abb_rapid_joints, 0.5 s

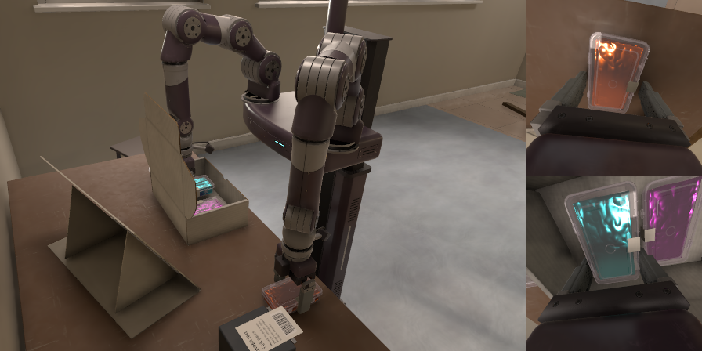R joints -8 47 20 115 -1 -1 10, 364 -144 60, 0 0 -100, 1 100 0, 77. L joints 37 35 48 96 2 1 -41, 296 364 34, 0 0 -100, 4 100 0, 94. Torso joints 767. Base. Camera 726 859 725, -48 -72 -50, -85 53 5
T_ROB_R: MoveAbsJ [-8.3,46.5,19.5,115.0,-1.1,-1.2,9.7], vmax, fine, tool0;
T_ROB_R: g_MoveTo 77.4;
T_ROB_L: MoveAbsJ [36.7,34.5,48.4,96.0,1.8,1.1,-40.9], vmax, fine, tool0;
T_ROB_L: g_MoveTo 94.0;
Set_torso [766.6];
Set_base [0.0,0.0,0.0];

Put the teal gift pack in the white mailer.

T_ROB_R: MoveAbsJ [-8.4,53.6,16.6,114.5,2.0,-5.4,6.8], vmax, fine, tool0;
T_ROB_R: g_MoveTo 89.4;
T_ROB_L: MoveAbsJ [36.8,32.1,55.2,90.5,5.8,1.7,-44.7], vmax, fine, tool0;
T_ROB_L: g_MoveTo 70.0;
Set_torso [760.1];
Set_base [0.1,-0.1,0.0];
